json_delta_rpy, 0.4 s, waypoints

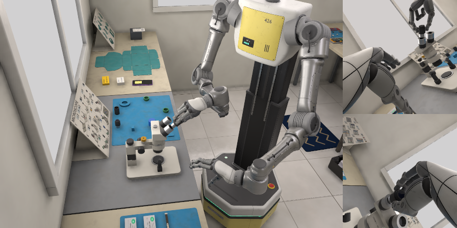R 596 -62 1044, 58 -44 -69, 78 6 62, 24, tips 15 28 134, 26 68 136, 7 69 135, -11 47 60. L 672 158 927, 30 -68 -67, -27 61 -75, 104, tips 9 10 133, 25 -112 135, 6 -113 135, -11 -113 131. Base. Camera 1396 696 1891, -57 -57 -59, -71 70 1

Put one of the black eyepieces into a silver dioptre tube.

{"right": {"position": {"x": 3.2, "y": -1.1, "z": -0.8}, "rotation": {"roll": 0.3, "pitch": 1.8, "yaw": -1.0}, "grip": 0.08, "thumb": {"thumb_x": -2.0, "thumb_y": 21.0, "thumb_z": -6.0}, "index": {"index_x": -1.2, "index_y": -11.7, "index_z": -3.2}, "middle": {"middle_x": -0.6, "middle_y": -9.0, "middle_z": -3.9}, "ring": {"ring_x": 0.0, "ring_y": 0.1, "ring_z": 0.0}}, "left": {"position": {"x": -0.1, "y": 0.0, "z": 0.0}, "rotation": {"roll": 0.1, "pitch": 0.0, "yaw": 0.0}, "thumb": {"thumb_x": 0.0, "thumb_y": -0.1, "thumb_z": 0.0}, "middle": {"middle_x": 0.0, "middle_y": 0.1, "middle_z": 0.0}}}
